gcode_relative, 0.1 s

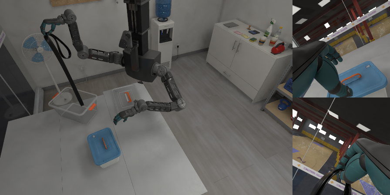R 501 -489 1623, 59 -27 -76, 60 -48 64, 4, tips 11 36 124, 20 53 125, 6 56 127, -12 47 121. L 578 131 1063, 35 -37 -86, -74 45 -50, 72, tips 15 -3 124, 21 -90 126, 4 -90 125, -13 -91 122. Base. Camera 1220 765 2159, -62 -37 -70, -49 87 -3

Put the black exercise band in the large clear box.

T1 G91 G1 X-1.6 Y0.5 Z-23.1 A0.8 B0.3 C-0.8 S0.0
T2 G91 G1 X0.0 Y0.0 Z0.0 A0.0 B0.0 C0.0 S72.1
